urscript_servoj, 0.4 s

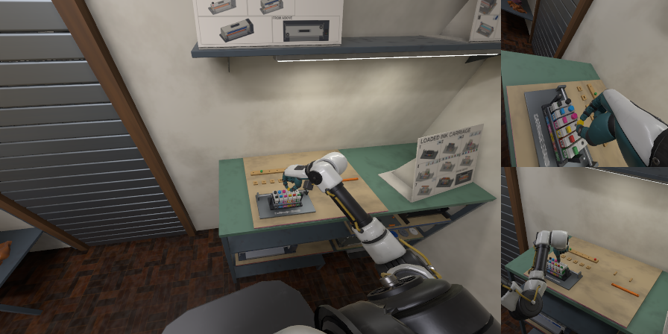R joints 5 43 117 54 -74 -9, 452 -326 115, 4 2 -100, 87 49 4, 1, tips 15 35 124, 16 58 124, 7 44 63, -10 42 56, -22 41 51. Torso joints 398. Base. Camera 75 -31 665, 69 -22 -69, -31 -95 0
servoj([0.0856, 0.7538, 2.0413, 0.9407, -1.2990, -0.1619])
rq_move(252)
set_thumb([0.015, 0.035, 0.124])
set_index([0.016, 0.058, 0.124])
set_middle([0.007, 0.044, 0.063])
set_ring([-0.010, 0.042, 0.056])
set_little([-0.022, 0.041, 0.051])
set_torso([0.398])
set_base([0.000, 0.000, 0.0000])

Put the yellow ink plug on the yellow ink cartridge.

servoj([0.0851, 0.7536, 2.0357, 0.9429, -1.2961, -0.1662])
rq_move(255)
set_thumb([0.016, 0.044, 0.121])
set_index([0.017, 0.050, 0.122])
set_ring([-0.011, 0.042, 0.056])
set_little([-0.021, 0.041, 0.052])
set_base([0.000, 0.000, -0.0001])
